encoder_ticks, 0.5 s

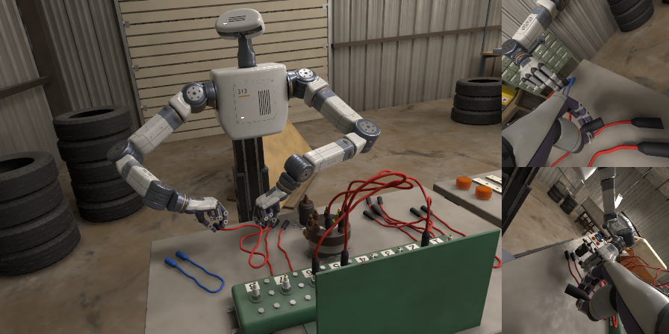R joints 28 58 -41 94 117 -71 -93, 448 -234 109, 8 33 -94, -22 93 31, 12, tips 15 32 124, 24 60 125, 6 59 126, -10 43 56, -22 41 51. L joints 57 23 -82 95 80 -52 -39, 440 -66 72, 7 -6 -100, 19 98 -4, 13, tips 14 -34 124, 24 -61 125, 7 -62 125, -10 -41 56, -22 -42 51. Torso joints 820. Base. Camera 1391 -294 674, -91 18 -37, 23 97 -9
2371,2710,1585,3123,3378,1241,986,12,15,32,124,24,60,125,6,59,126,-10,43,56,-22,41,51,2699,2310,1113,3131,2953,1458,1604,13,14,-34,124,24,-61,125,7,-62,125,-10,-41,56,-22,-42,51,820,0,0,2048

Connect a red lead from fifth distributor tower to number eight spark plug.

2219,2790,1701,3247,3394,1453,799,0,17,51,117,22,51,122,6,48,121,-11,43,56,-21,41,51,2687,2461,1130,3344,2701,1541,1678,0,17,-53,118,22,-52,122,6,-53,122,-10,-43,55,-21,-42,51,820,0,0,2048
